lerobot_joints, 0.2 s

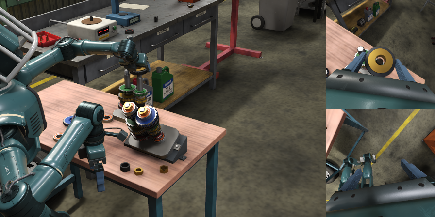R joints 107 89 -80 132 -71 110 -133, 280 -348 224, -1 0 -100, 0 -100 0, 110. L joints 102 36 -91 84 -127 107 97, 598 318 262, 37 61 -70, 86 -51 0, 82. Torso joints 339. Base. Camera 150 -1395 985, 27 84 -46, 95 -32 -2
{"right_j1.pos": 107.1, "right_j2.pos": 88.8, "right_j3.pos": -80.0, "right_j4.pos": 132.0, "right_j5.pos": -70.5, "right_j6.pos": 109.8, "right_j7.pos": -133.4, "right_grip.pos": 100, "left_j1.pos": 101.8, "left_j2.pos": 36.4, "left_j3.pos": -91.0, "left_j4.pos": 83.6, "left_j5.pos": -127.0, "left_j6.pos": 106.8, "left_j7.pos": 96.8, "left_grip.pos": 75, "t1.pos": 339.4, "forward.pos": 0.0, "left.pos": 0.0, "turn_left.pos": 0.0}

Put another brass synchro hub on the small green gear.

{"right_j1.pos": 107.1, "right_j2.pos": 88.9, "right_j3.pos": -80.0, "right_j4.pos": 132.1, "right_j5.pos": -70.5, "right_j6.pos": 109.8, "right_j7.pos": -133.4, "right_grip.pos": 100, "left_j1.pos": 101.1, "left_j2.pos": 36.5, "left_j3.pos": -91.2, "left_j4.pos": 83.9, "left_j5.pos": -127.7, "left_j6.pos": 106.3, "left_j7.pos": 97.3, "left_grip.pos": 65, "t1.pos": 339.7, "forward.pos": -0.1, "left.pos": 0.1, "turn_left.pos": 0.0}
